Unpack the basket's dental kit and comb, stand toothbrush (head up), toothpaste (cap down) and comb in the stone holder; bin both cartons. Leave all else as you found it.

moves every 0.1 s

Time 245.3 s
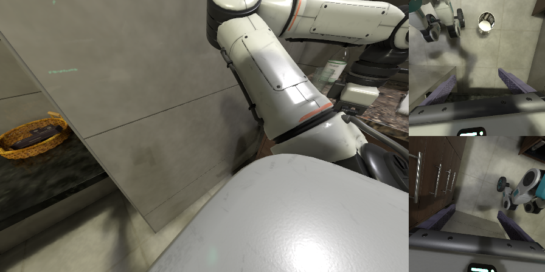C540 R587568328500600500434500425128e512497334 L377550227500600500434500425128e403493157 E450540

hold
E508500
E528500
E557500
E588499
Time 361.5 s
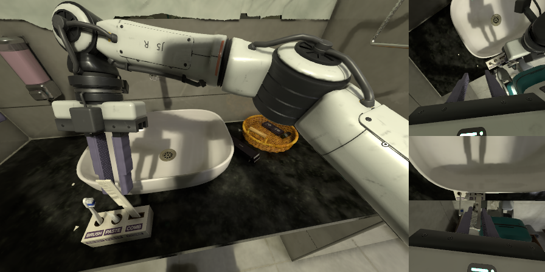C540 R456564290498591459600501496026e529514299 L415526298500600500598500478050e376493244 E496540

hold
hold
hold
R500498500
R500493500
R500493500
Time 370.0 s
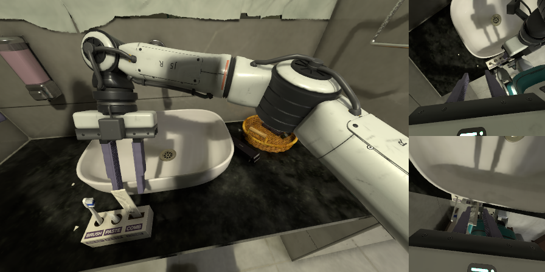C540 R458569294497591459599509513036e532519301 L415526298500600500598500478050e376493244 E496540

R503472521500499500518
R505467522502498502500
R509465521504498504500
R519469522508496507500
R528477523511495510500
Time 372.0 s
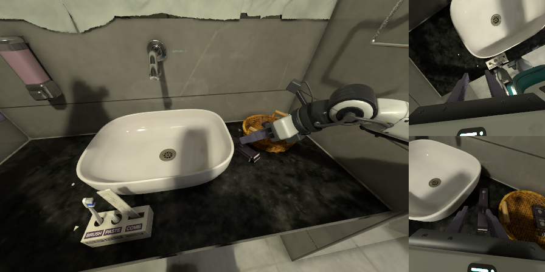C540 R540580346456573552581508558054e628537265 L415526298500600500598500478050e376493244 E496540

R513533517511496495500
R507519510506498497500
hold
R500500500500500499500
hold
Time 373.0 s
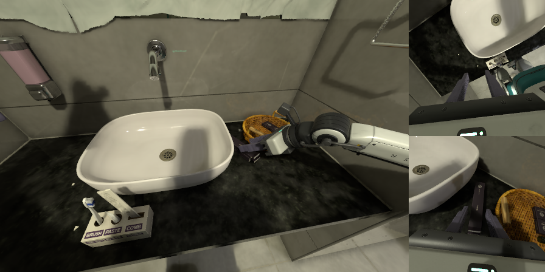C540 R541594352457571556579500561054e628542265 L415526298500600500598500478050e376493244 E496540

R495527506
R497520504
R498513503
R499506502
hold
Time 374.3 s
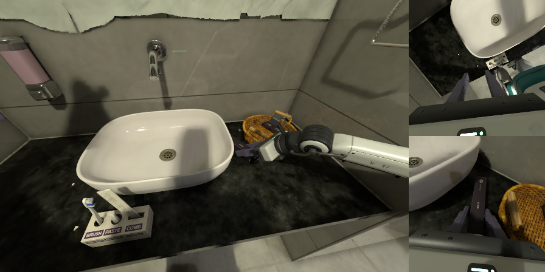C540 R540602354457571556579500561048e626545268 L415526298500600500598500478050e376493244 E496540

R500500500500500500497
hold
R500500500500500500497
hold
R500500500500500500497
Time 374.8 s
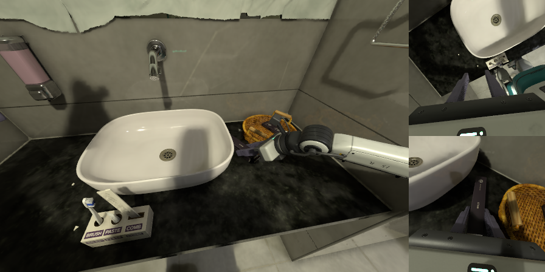C540 R540602354457571556579500561039e626545268 L415526298500600500598500478050e376493244 E496540

hold
R500500500500500500497
hold
R500500500500500500497
hold
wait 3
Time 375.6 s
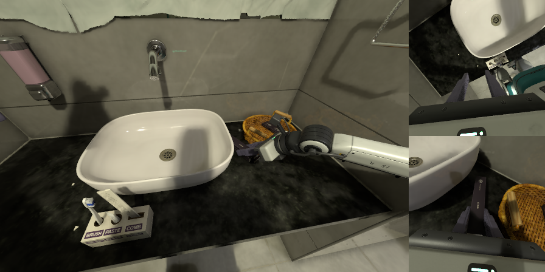C540 R540602354457571556579500561037e626545268 L415526298500600500598500478050e376493244 E496540

R506494494500505500500
R512487488500509500500
R517481482501510497500
R520477478501508493500
R521472475501501486500
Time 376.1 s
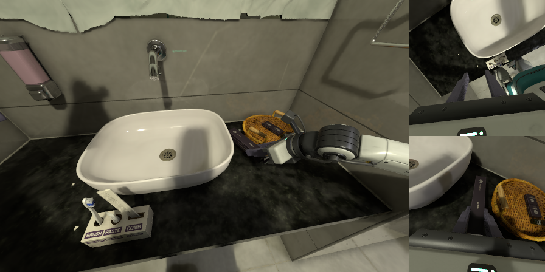C540 R548593345471573562587493549037e630542261 L415526298500600500598500478050e376493244 E496540

R521470474500492481500
R518472476499484478500
R513476480499477477500
R508481484498472479500e500487501 Le500500501
R506484487497470480500
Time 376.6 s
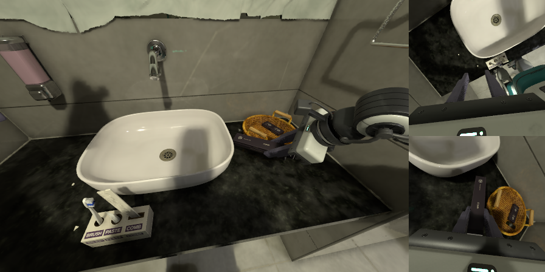C540 R556579333480583552553465577037e631535258 L415526298500600500598500478050e376493244 E496540

R505484488496469480500
R505485489496469480500
R506485489497469480500
R506485489497469481500
R505485490497470481500
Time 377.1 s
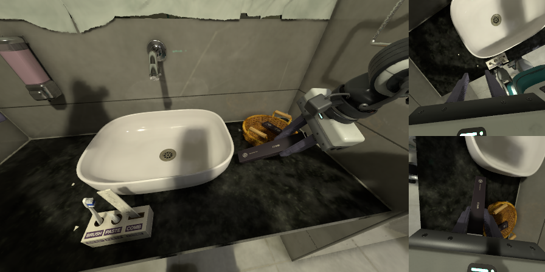C540 R559571327488593535486463592037e628531264 L415526298500600500598500478050e376493244 E496540

R505487491497470480500
R505488491496469480500
R505487492496469481500e489486515
R505487493497470482500
R505488493497471482500
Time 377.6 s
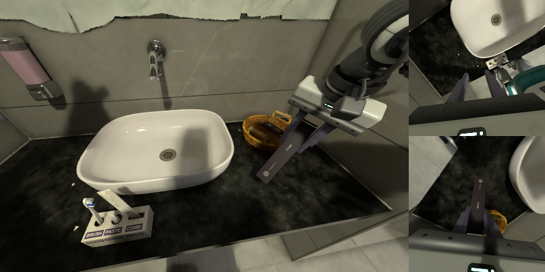C540 R562564322505596526427486567037e623524273 L415526298500600500598500478050e376493244 E496540

R504490494497474484500e491485508
R503491496498480487500e494481502
R502495498499489493500e497488500
R501499499
hold
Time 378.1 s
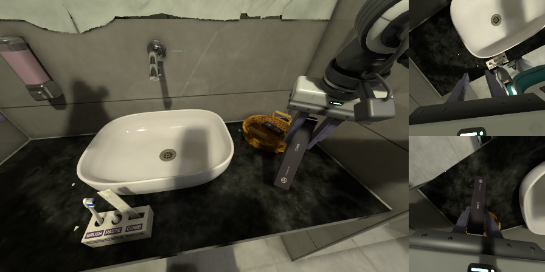C540 R563561320514596526412500547037e620518275 L415526298500600500598500478050e376493244 E496540

R500500500
hold
B500500496
B500500489
B500500481
B500500473
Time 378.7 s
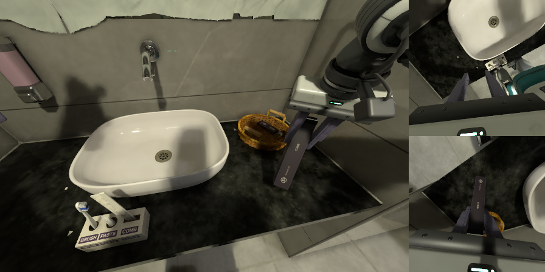C540 R563561320513596526412500547037e619518276 L415526298500600500598500478050e376494243 E496540

R501500500 L500500501500501500500 B500500465
L501500501 B500500458
B500500451
R500500499 B500500445
B500500440
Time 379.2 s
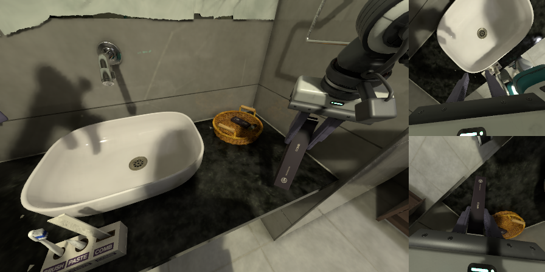C540 R563561320513596526412500547037e619518277 L415526299500600500597500477050e376493241 E496540

R501500500 B500500435
B500500430
B500500426
B500500424
B500500422
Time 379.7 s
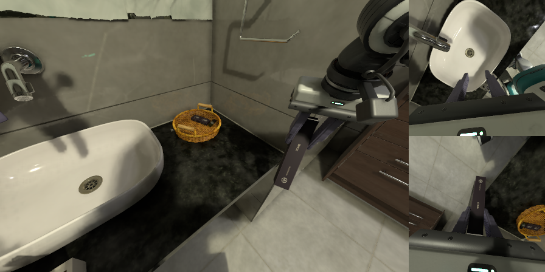C540 R563561320513596526412500547037e618519278 L415526299500600500597500477050e376493241 E496540

B500500420
B500500419
B500500420
B500500421
L500500500 B500500422
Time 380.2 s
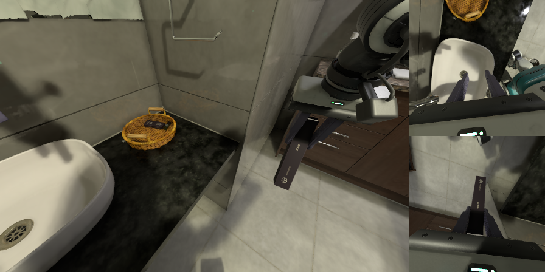C540 R563561320513596526412500547037e618519278 L415526299500600500597500477050e376493241 E496540

B500500425
B500500428
B500500432
B500500437
B500500443
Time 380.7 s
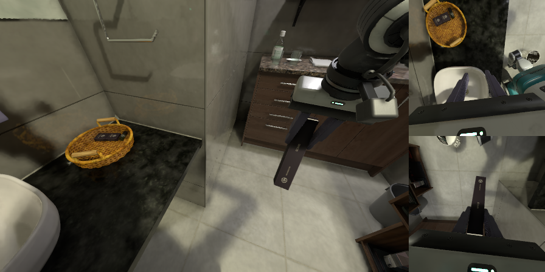C540 R563561320513596526412500547037e619519277 L415526299500600500597500477050e376493242 E496540

B500500448
B500500455
R499500500 B500500462
B500500469
B500500476
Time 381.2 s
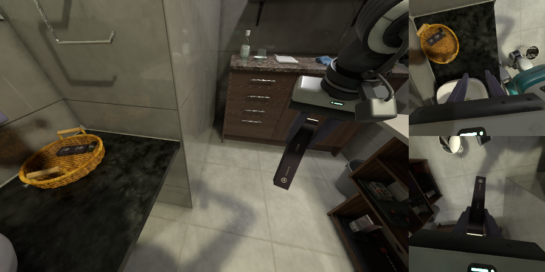C540 R563561320513596526412500547037e619518276 L415526299500600500597500477050e376493243 E496540

L499500499 B500500484
R499500500 B500500492
hold
hold
hold
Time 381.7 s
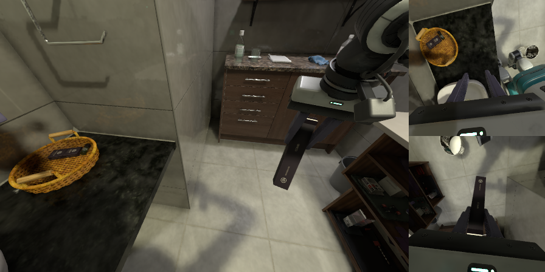C540 R563561320513596526412500547037e620518275 L415526298500600500597500477050e376494244 E496540

R501503500500501500500
R505516498499506501500
R511533496498512502500
R516547495497517502500
R518554492497521502500
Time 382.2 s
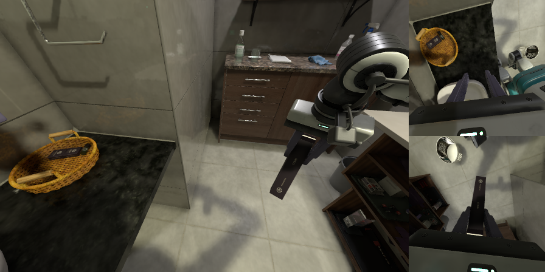C540 R568577318516597519424500565037e623524272 L415526298500600500597500477050e376494244 E496540

R519556487497522502500
R519554480497522501500
R519551472497522501500
R518548466497522500500e512513479
R518547463497522500500e510511479
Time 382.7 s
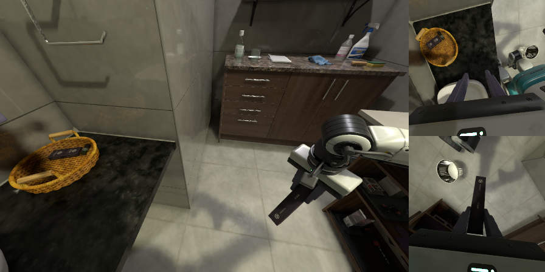C540 R578607304520598506458503591037e629535263 L415527298500600500597500477050e376494244 E496540

R518547462497522499500e510511478
R518547462498522498500
R517547462498523498500
R518547462498523498500
R518546462498522497500
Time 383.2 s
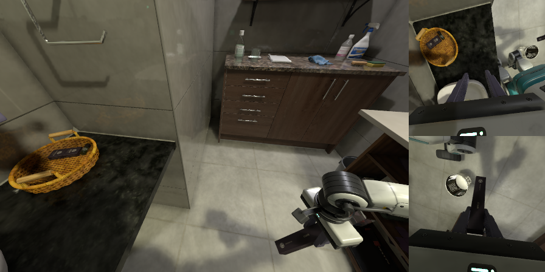C540 R588633282523597492500508600037e633541252 L415526298500600500597500477050e376494244 E496540

R517545460498522496500
R517544459498522496500
R517541456499522495500
R516538453499522495500
R515535451499521494500
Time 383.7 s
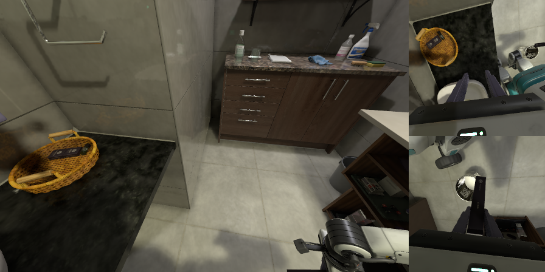C540 R597656257526594479542509590037e634546248 L415526298500600500597500477050e376494244 E496540

R515533449499521493500
R514533448499521493500e497512503
R514533450500521493500e496515503
R512535456500519493500e494521504
R510538463499515494500e492526505
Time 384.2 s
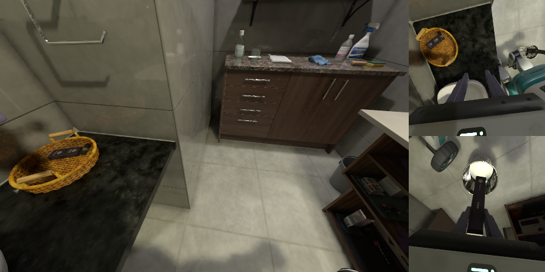C540 R604676230529590467573502568037e632555249 L415526298500600500597500477050e376494244 E496540

R506537476500510496500e490526507
R503531488500505498500e490522508
R501518496
hold
hold
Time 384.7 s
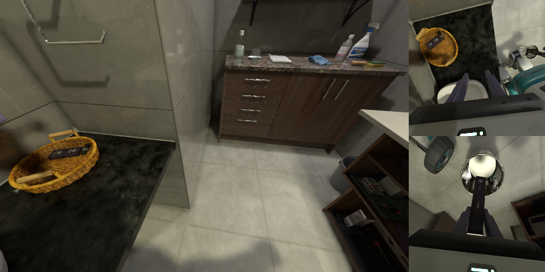C540 R605687225529589465578500563037e627565252 L415526298500600500597500477050e376494244 E496540

hold
hold
hold
R500512501
R500526502
R499536503
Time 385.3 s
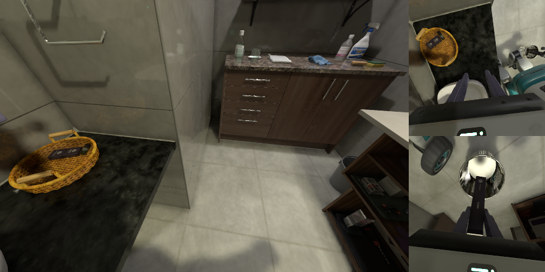C540 R605695226529589465578500563037e625569254 L415526298500600500597500477050e376494244 E496540

R498542503
R498545503
R499546502e473533505
R499546501e470533502
R500546501e467533497
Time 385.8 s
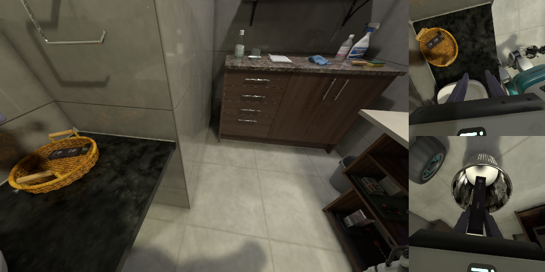C540 R604720227529589464578500563037e611587257 L415526298500600500597500477050e376494244 E496540

R500545501
R500542502
R501535502
R502526502501500500500
R502515502
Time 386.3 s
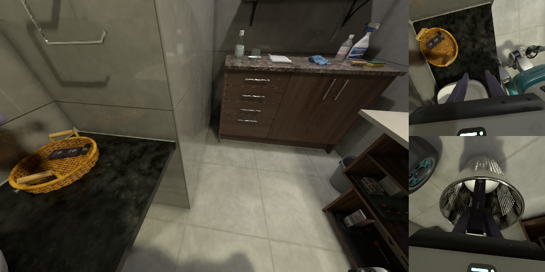C540 R604740227528589464578500562037e591604250 L415526298500600500597500477050e376494244 E496540

R502507501501500500524
R501503501
R500501501
hold
R501500500
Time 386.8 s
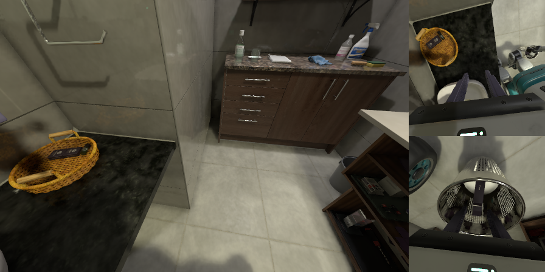C540 R604741227528589465578500562061e588605249 L415526298500600500597500477050e376494244 E496540

hold
hold
hold
R498486503
R495471506
R494459508
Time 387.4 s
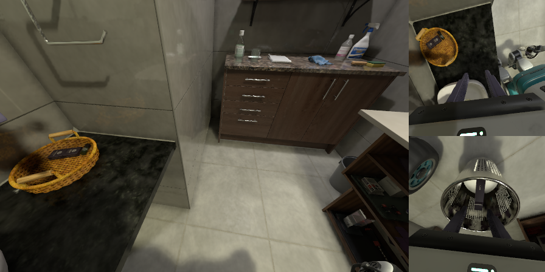C540 R603735229528589465578500563061e596600254 L415526298500600500597500477050e376494244 E496540

R492452508
R492448509
R492447510
R493453509e524468510
R494461507
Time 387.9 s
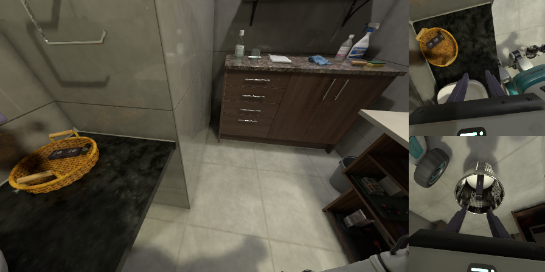C540 R599707234528590466578500563061e614580261 L415526298500600500597500477050e376494244 E496540

R496476504
hold
R500499500
hold
hold
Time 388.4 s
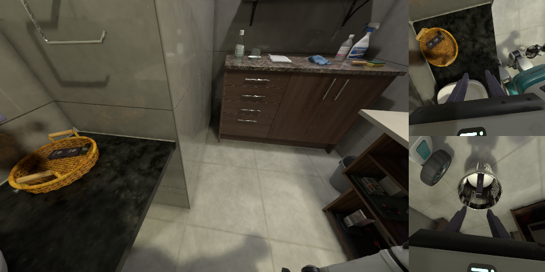C540 R598701235528589465578500563061e617576262 L415526298500600500597500477050e376493244 E496540

hold
hold
hold
hold
hold
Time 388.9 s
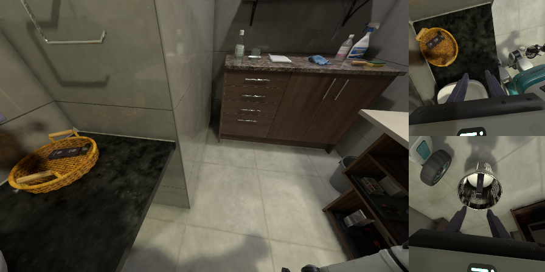C540 R598701235528589465578500563061e617576262 L415526298500600500597500477050e376493244 E496540

done
